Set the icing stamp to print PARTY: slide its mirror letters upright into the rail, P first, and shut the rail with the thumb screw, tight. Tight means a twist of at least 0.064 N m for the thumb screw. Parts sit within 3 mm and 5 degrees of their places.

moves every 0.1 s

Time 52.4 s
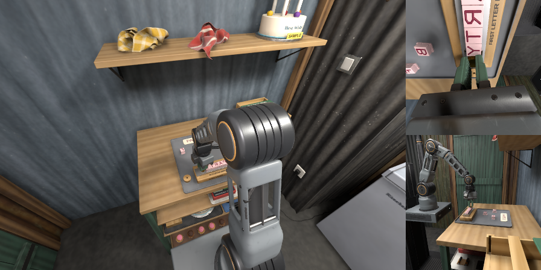C542 R502651359500600500557500418012e522544299

R500500500500443500500
R500500500500443500500
R500500500500443500500
R500500500500444500500
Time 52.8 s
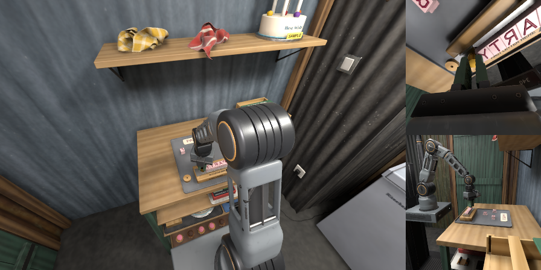C542 R502651359500600500600500490012e522544299

R500500500501444499500
R500500500501443499500
R500500500500443500500
R500500500500444500500
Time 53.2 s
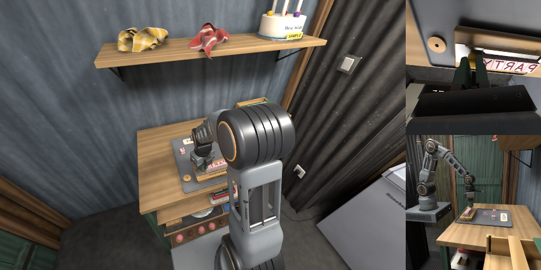C542 R502651359500600500572500569012e522544299

R500500500500444499500
R500500500500444499500
R500500500500444500500
R501500500500443500500
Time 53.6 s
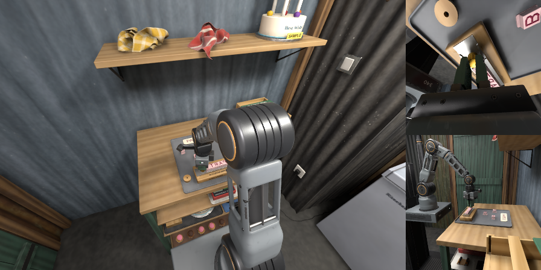C542 R502651359500600500495500600012e522544299

R500500500501443500500
R500500500501444500500
R500500500500444499500
R500500500500444499500
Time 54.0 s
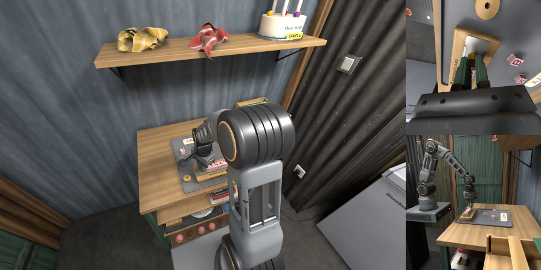C542 R502651359500600500421500562012e522544299

R500500500500444500500
R500501500500450500500
R500502500501459500500
R500503500501476500500
